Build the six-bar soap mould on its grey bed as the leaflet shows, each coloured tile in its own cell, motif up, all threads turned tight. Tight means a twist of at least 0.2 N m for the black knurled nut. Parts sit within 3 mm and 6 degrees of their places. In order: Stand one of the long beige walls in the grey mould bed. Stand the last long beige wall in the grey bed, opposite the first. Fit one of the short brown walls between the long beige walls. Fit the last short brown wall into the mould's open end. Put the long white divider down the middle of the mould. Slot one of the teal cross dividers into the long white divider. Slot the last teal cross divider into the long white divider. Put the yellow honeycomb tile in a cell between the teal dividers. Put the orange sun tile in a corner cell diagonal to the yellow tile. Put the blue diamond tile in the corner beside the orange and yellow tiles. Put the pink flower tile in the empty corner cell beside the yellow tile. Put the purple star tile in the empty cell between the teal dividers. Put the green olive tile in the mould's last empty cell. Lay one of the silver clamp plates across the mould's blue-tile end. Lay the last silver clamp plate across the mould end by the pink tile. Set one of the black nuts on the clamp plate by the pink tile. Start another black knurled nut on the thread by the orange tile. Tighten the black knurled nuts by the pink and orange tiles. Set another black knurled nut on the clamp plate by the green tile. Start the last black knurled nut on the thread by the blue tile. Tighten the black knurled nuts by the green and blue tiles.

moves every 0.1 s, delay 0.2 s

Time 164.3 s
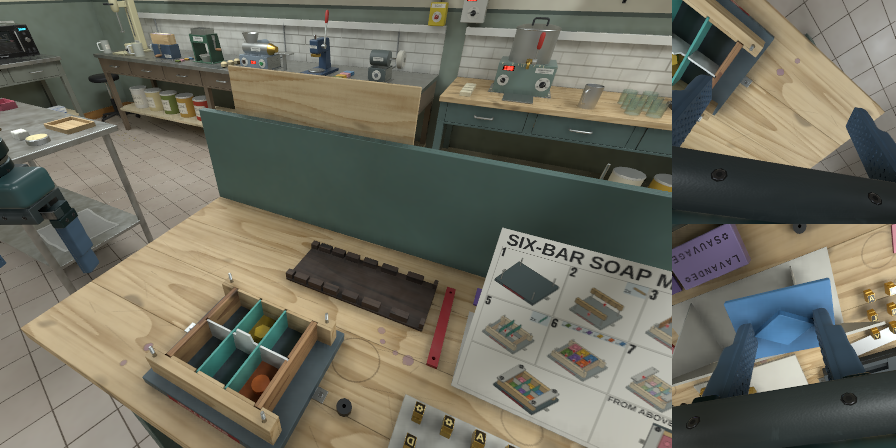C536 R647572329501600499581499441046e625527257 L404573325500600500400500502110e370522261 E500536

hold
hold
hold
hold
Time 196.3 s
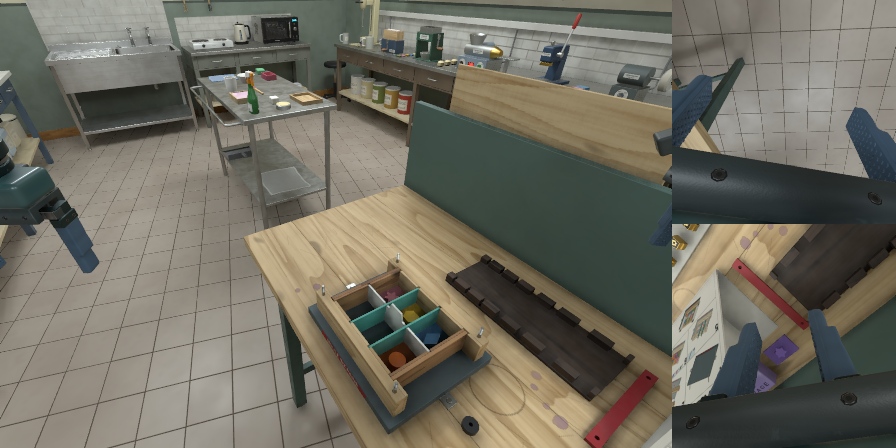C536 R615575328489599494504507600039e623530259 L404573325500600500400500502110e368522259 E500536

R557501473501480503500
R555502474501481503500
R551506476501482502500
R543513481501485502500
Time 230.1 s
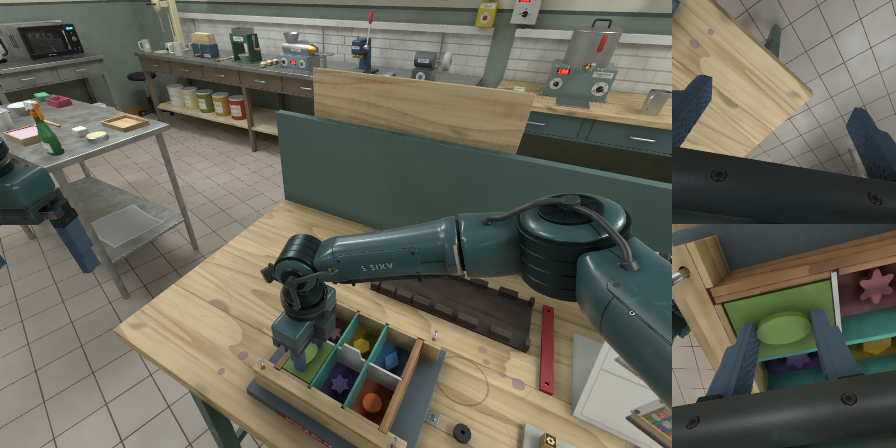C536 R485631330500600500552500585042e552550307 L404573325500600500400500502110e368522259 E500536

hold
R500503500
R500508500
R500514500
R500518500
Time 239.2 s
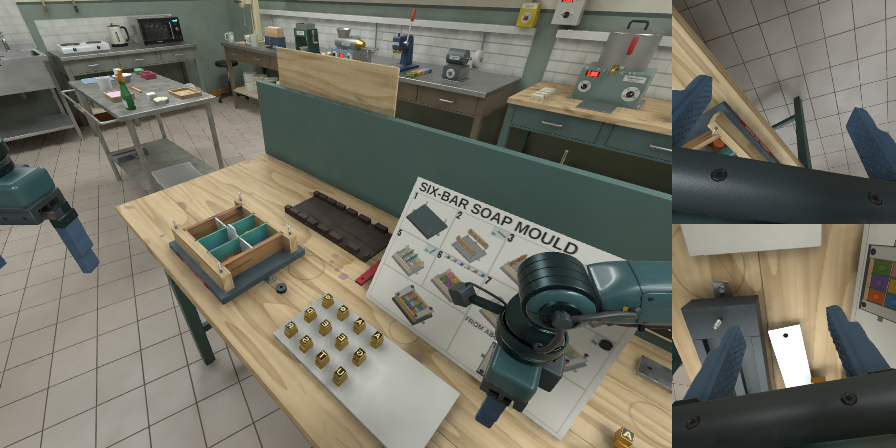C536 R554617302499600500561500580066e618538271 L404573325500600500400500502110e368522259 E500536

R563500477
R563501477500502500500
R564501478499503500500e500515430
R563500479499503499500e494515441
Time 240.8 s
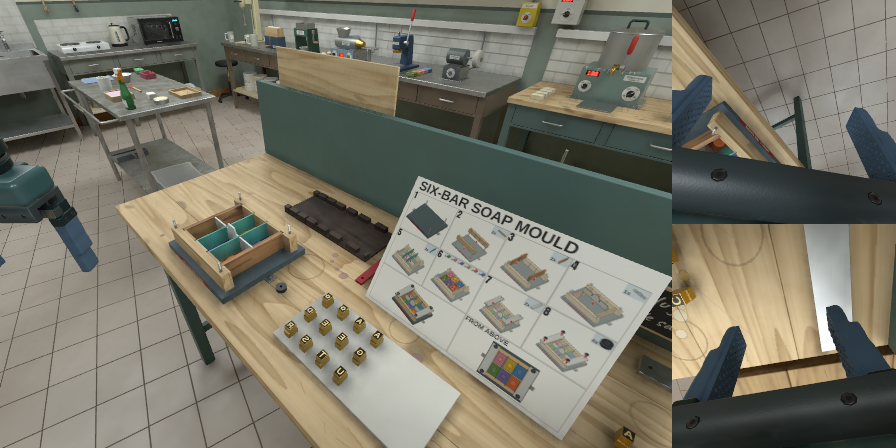C536 R654618304499600499572501570066e630543237 L404572325500600501400500502110e368521259 E500536

R510525509
R503524505
R500518502
R500511501
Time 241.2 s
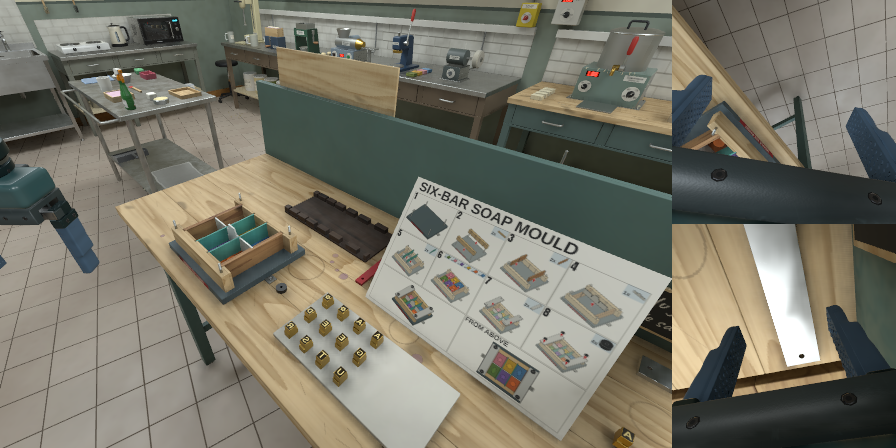C536 R664627311500600499573501569066e626543253 L404573325500600500400500502110e368522259 E500536

R500505501
hold
hold
hold
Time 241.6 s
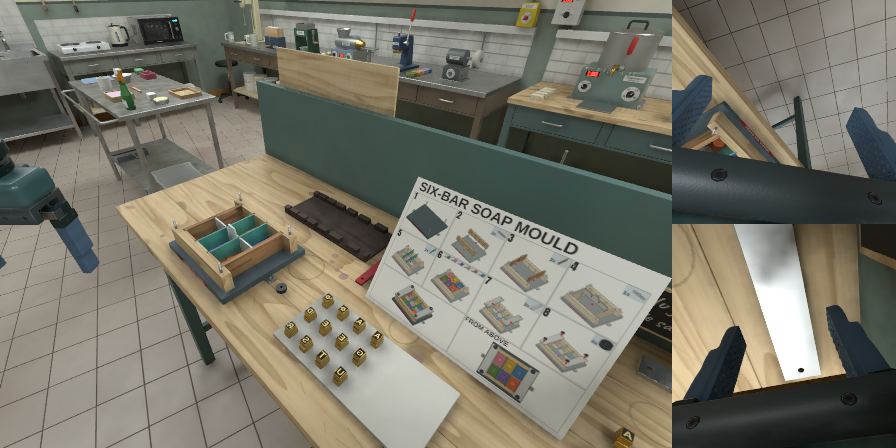C536 R664633311500600499573500569066e626546256 L404573325500600500400500502110e368522259 E500536

R501503498
R502506497
R503511496
R503514496500499500500
R502516497
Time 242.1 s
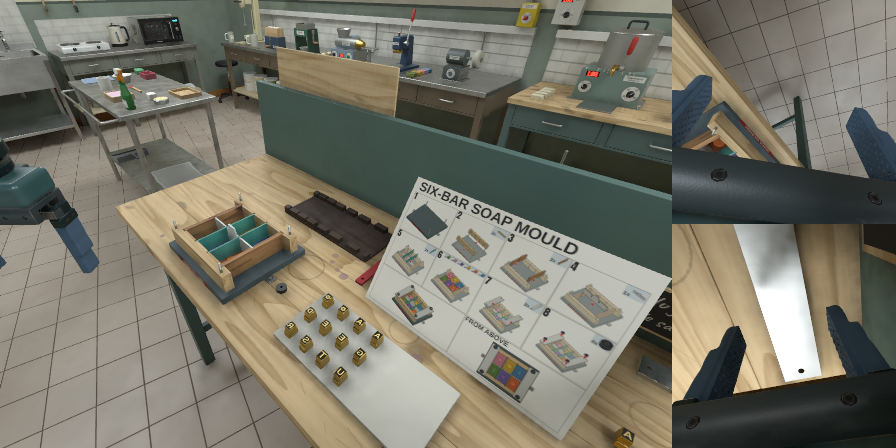C536 R665634311501600499573500569066e626546256 L404573325500600500400500502110e368522259 E500536

R500515500
R500515500
R500515500
R500515500
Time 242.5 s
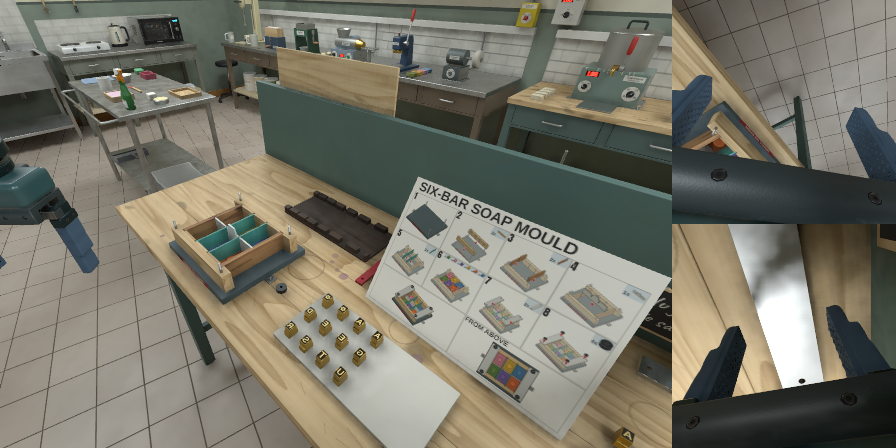C536 R665640310501600499572500569066e624549258 L404573325500600500400500502110e368522259 E500536

R500513500
R500510500
R500506500
R500503500
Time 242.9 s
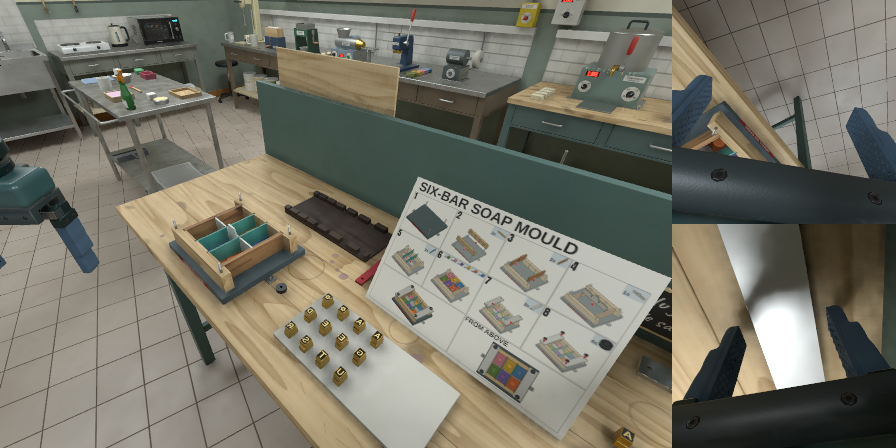C536 R665646309501600499572500569066e623553261 L404573325500600500400500502110e368522259 E500536

hold
hold
R500500500500500500460
R500500500500500500460
R500500500500500500460
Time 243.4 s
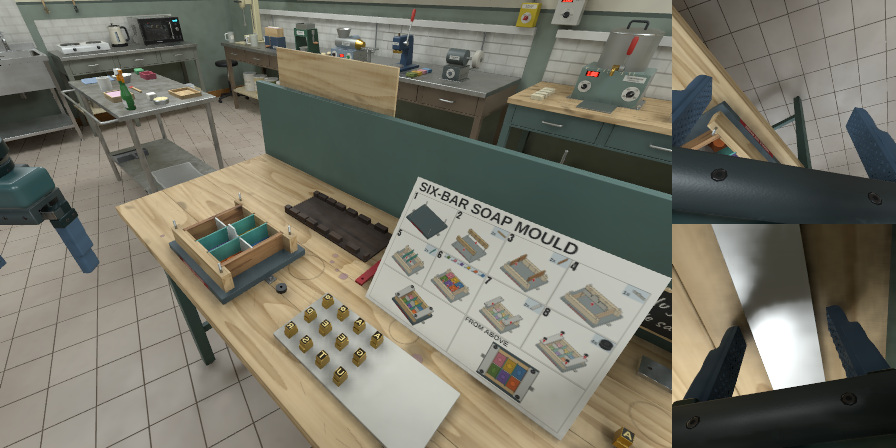C536 R665648309501600499572500569066e622555262 L404573325500600500400500502110e368522259 E500536

R500500500500500500460
R500500500500500500460
R500500500500500500490
R500500500500500500490
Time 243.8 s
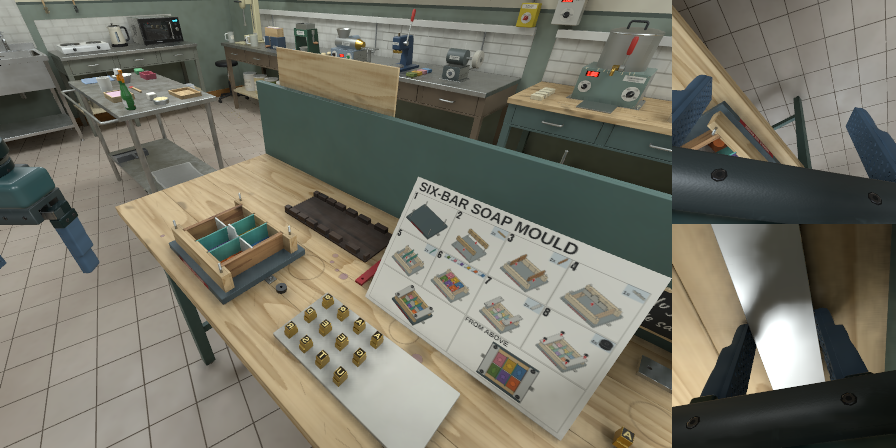C536 R665648309501600499572500569049e622555262 L404573325500600500400500502110e368522259 E500536

R500500500500500500490
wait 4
R500494500
R500487500
R500475500
R500465500
R500459500500500500500
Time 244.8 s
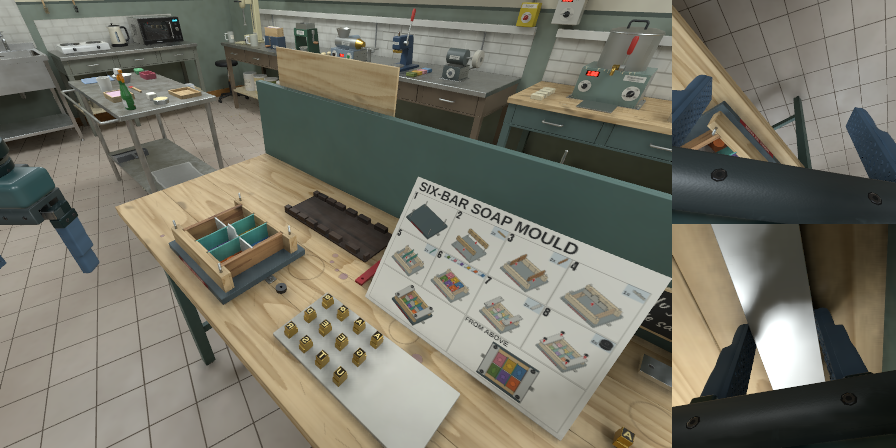C536 R665646309501600499572500569048e623553260 L404573325500600500400500502110e368522259 E500536

R500458500
R500460499
R500463499
R500472500
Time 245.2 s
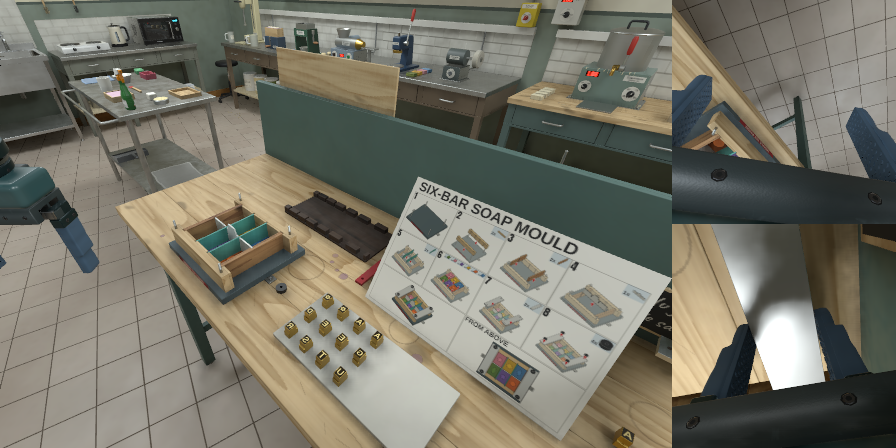C536 R665630310501600499572500569048e626545253 L404573325500600500400500502110e368522259 E500536

R499481500500500500500
R500491500
hold
hold
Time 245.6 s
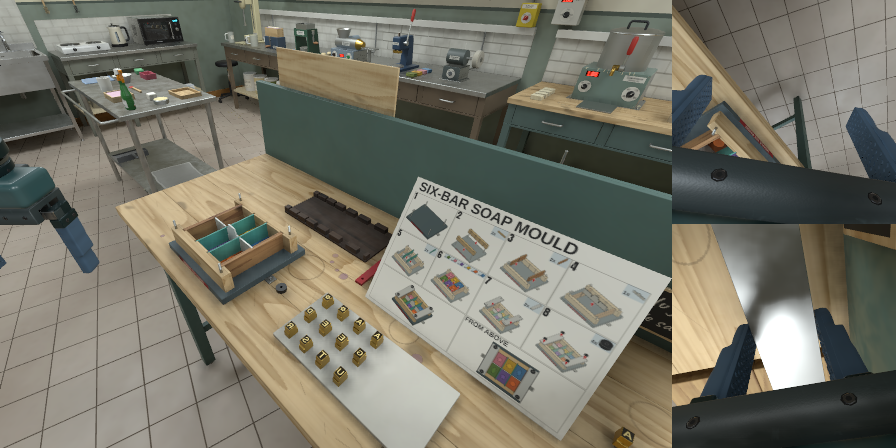C536 R665618309501600499572500569048e628542248 L404573325500600500400500502110e368522259 E500536

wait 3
B500501499
B501503498
B503505495
B504508493
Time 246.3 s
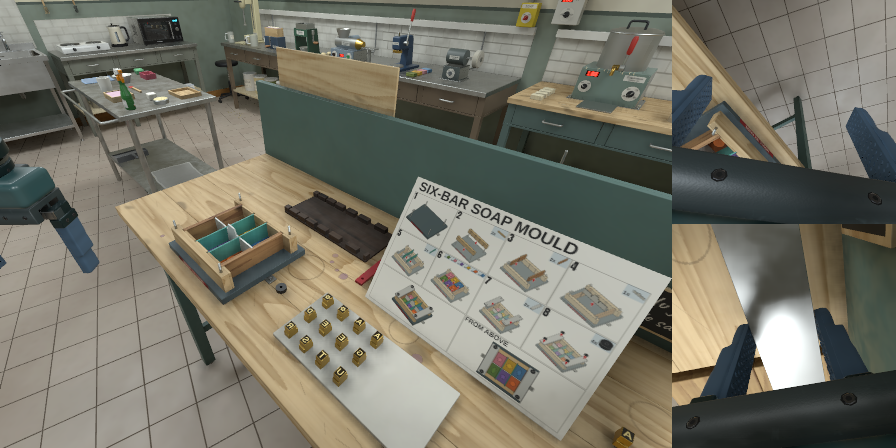C536 R665617309501600499572500569048e628542248 L404573325500600500400500502110e368522259 E500536

B505511490
B506514487
B507517485
B508519483
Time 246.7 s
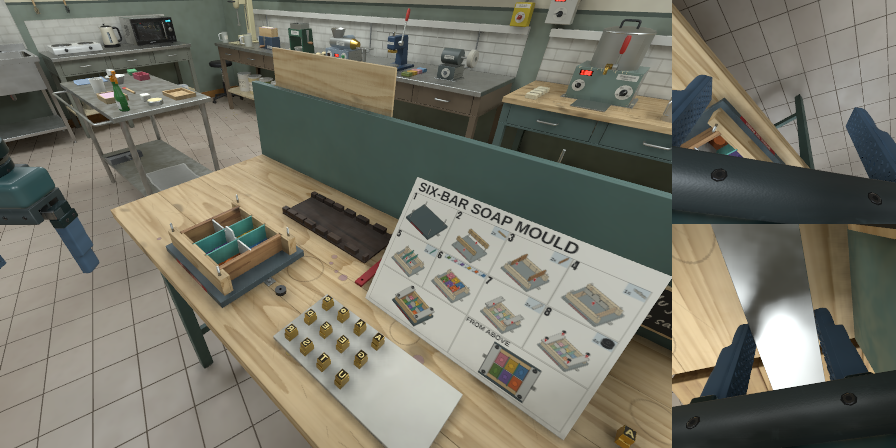C536 R665618309501600499572500569048e628542248 L404573325500600500400500502110e368522259 E500536

B510521480
B511523478
B512526476
B513528474
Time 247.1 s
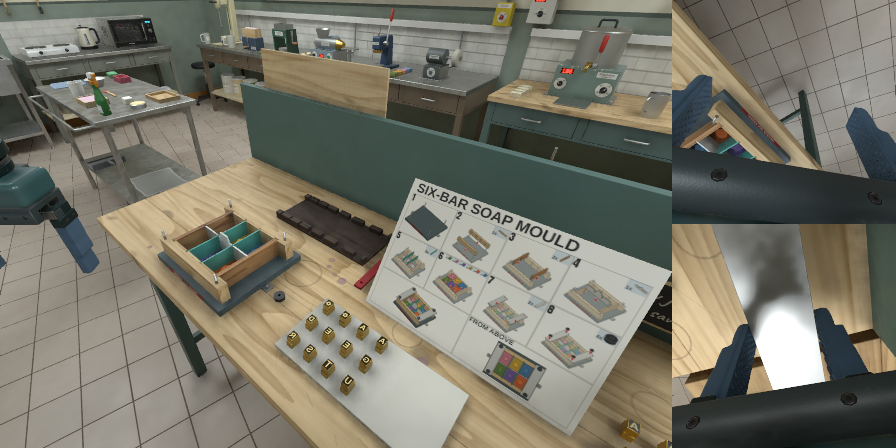C536 R665617309501600499572500569048e628542248 L404573325500600500400500502110e368522259 E500536

B514530472
B514532471
B515534469
B516535468
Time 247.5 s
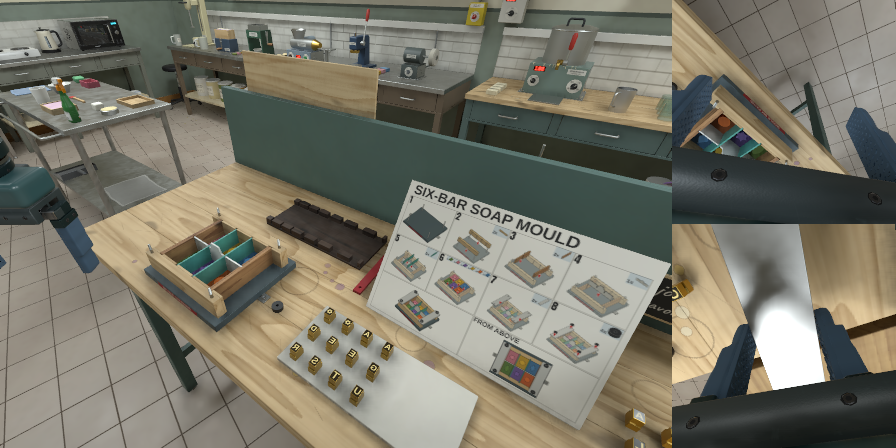C536 R665617309501600499572500569048e628542248 L404573325500600500400500502110e368522259 E500536

B517536467
B517537466
B518538465
B518539464
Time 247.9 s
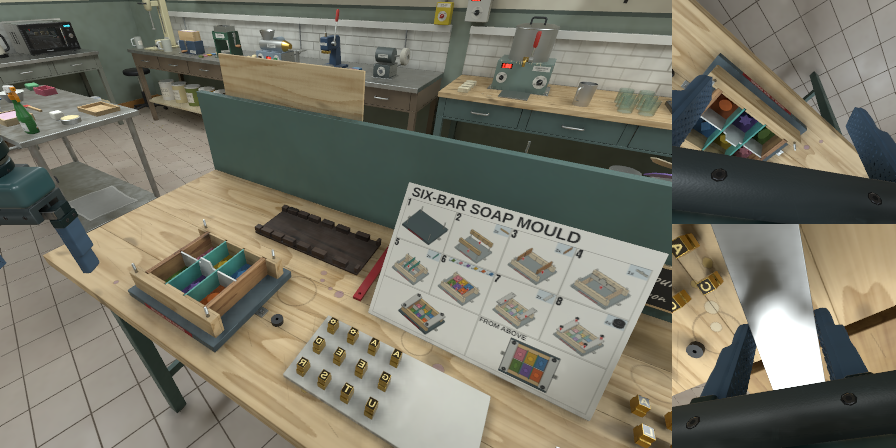C536 R665617309501600499572500569048e628542248 L404573325500600500400500502110e368522259 E500536

B518539464
B519540463
B519540463
B519539463
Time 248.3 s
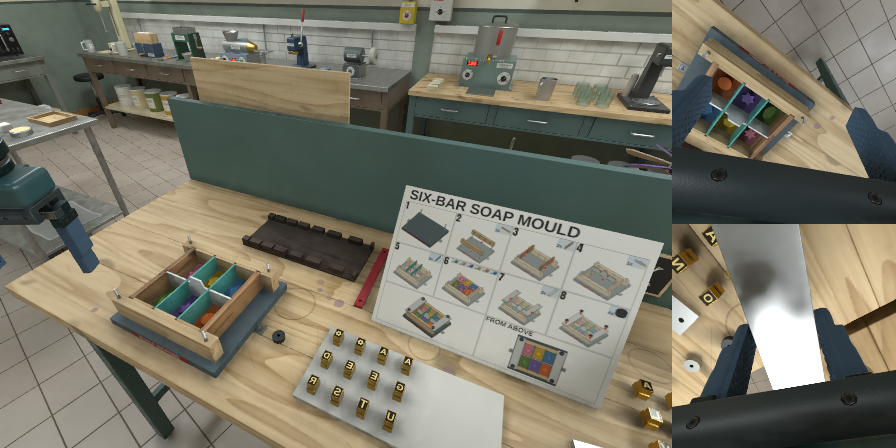C536 R665617309501600499572500569048e628542248 L404573325500600500400500502110e368522259 E500536

B518539463
B518539464
B518538465
B517537466
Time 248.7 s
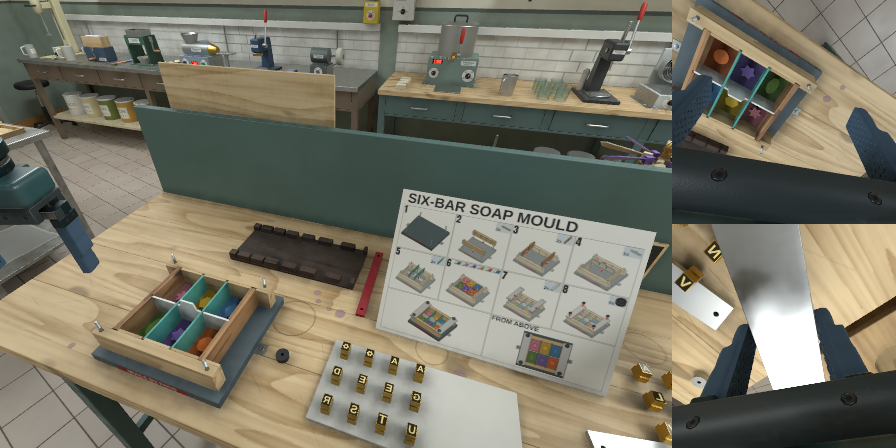C536 R665617309501600499572500569048e628542248 L404573325500600500400500502110e368522259 E500536

B517536467
B516535468
B515534469
B515532470
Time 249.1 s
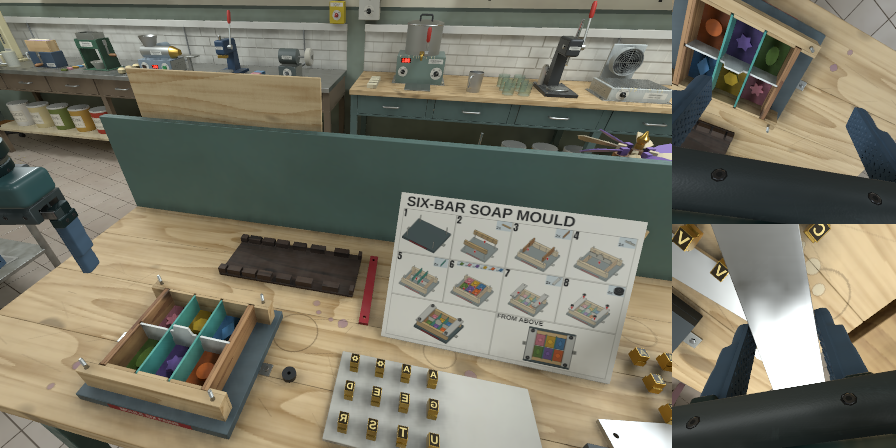C536 R665617309501600499572500569048e628542248 L404573325500600500400500502110e368522259 E500536

B514530472
B513528474
B512526476
B511524478
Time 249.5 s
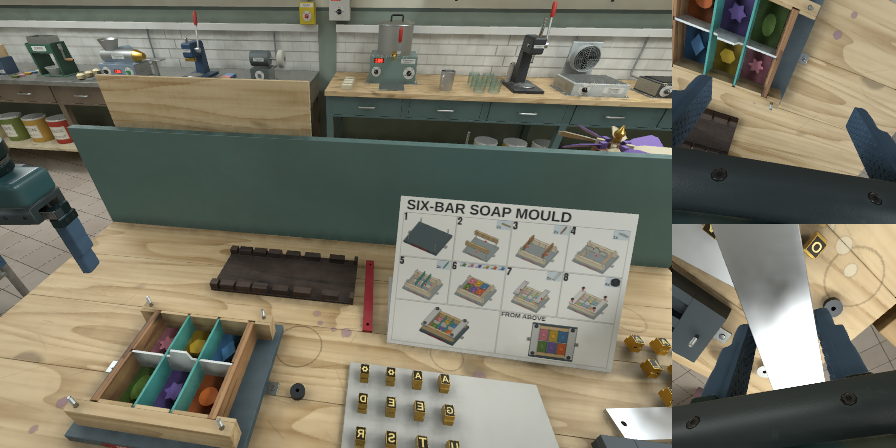C536 R666617309501600499572500569048e628542248 L404573325500600500400500502110e368522259 E500536

B510522480
B508520482
B507517484
B506514487
